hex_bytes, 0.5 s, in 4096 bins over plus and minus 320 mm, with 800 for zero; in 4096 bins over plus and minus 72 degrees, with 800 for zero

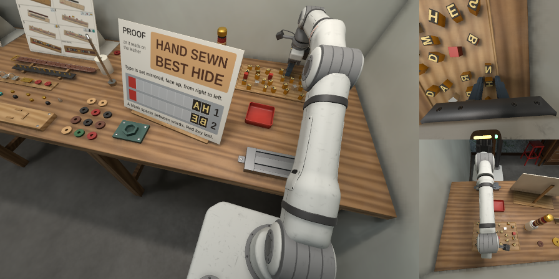R 362 514 729, 2 100 7, 36 -7 93, 26. Base. Camera 541, 0 83 56, 100 0 0

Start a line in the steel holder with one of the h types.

800802803800800800E90800800800
